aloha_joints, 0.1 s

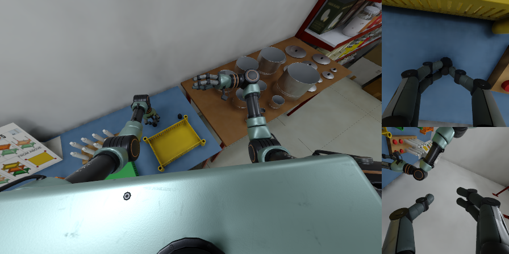R joints 22 11 85 101 -92 -98, 526 -75 416, -1 100 0, -43 0 90, 44, tips 0 -31 145, 12 30 147, -12 30 147. L joints 34 -3 42 -3 -76 -58, 575 207 45, 0 0 -100, -50 86 0, 10, tips 0 14 145, 12 -13 146, -12 -14 147. Torso joints 826. Base. Camera 117 -7 827, 45 -5 -89, -11 -99 0
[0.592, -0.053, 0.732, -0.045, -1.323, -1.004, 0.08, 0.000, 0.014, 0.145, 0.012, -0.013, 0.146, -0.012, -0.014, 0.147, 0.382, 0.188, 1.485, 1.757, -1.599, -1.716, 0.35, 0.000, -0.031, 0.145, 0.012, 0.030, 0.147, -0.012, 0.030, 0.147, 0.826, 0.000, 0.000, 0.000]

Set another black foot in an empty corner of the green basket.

[0.583, -0.055, 0.767, -0.047, -1.349, -1.004, 0.00, 0.000, 0.007, 0.142, 0.012, -0.007, 0.144, -0.012, -0.007, 0.144, 0.382, 0.189, 1.486, 1.758, -1.598, -1.716, 0.35, 0.000, -0.031, 0.145, 0.012, 0.030, 0.147, -0.012, 0.030, 0.147, 0.826, 0.000, 0.000, 0.000]
